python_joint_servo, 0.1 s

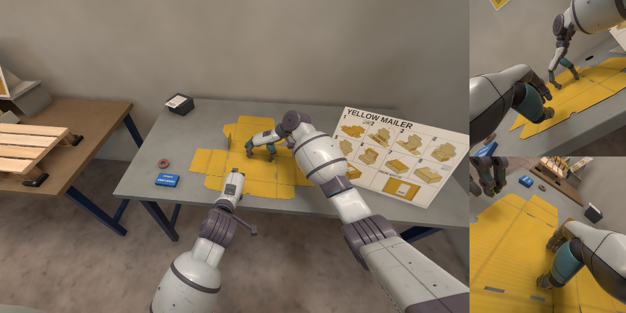R joints 51 19 -28 77 61 -80 -53, 744 -81 822, -1 0 -100, 25 97 0, 75, tips 21 9 153, 30 106 154, 6 104 154. L joints 1 5 -24 126 -26 -44 24, 546 15 871, 55 -7 -83, -83 9 -55, 18, tips 21 -38 153, 30 -77 155, 6 -77 155. Torso joints 526. Base. Head 3 49. Camera 151 5 1498, 66 4 -75, 6 -100 0
right.servo_j([0.898, 0.323, -0.496, 1.347, 1.059, -1.391, -0.926])
right.gripper.move(0.075)
right.move_thumb(0.021, 0.009, 0.153)
right.move_index(0.030, 0.106, 0.154)
right.move_middle(0.006, 0.104, 0.154)
left.servo_j([0.023, 0.079, -0.425, 2.202, -0.457, -0.768, 0.426])
left.gripper.move(0.018)
left.move_thumb(0.021, -0.038, 0.153)
left.move_index(0.030, -0.077, 0.155)
left.move_middle(0.006, -0.077, 0.155)
torso.move(0.526)
base.move(0.000, 0.000, 0.000)
head.move(0.060, 0.859)

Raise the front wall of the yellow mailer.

right.servo_j([0.895, 0.316, -0.511, 1.312, 1.038, -1.373, -0.942])
right.gripper.move(0.060)
right.move_thumb(0.021, 0.014, 0.154)
right.move_index(0.030, 0.103, 0.155)
right.move_middle(0.005, 0.103, 0.154)
left.servo_j([0.036, 0.121, -0.474, 2.141, -0.571, -0.755, 0.579])
left.move_thumb(0.021, -0.039, 0.153)
torso.move(0.524)
base.move(0.000, 0.000, -0.001)
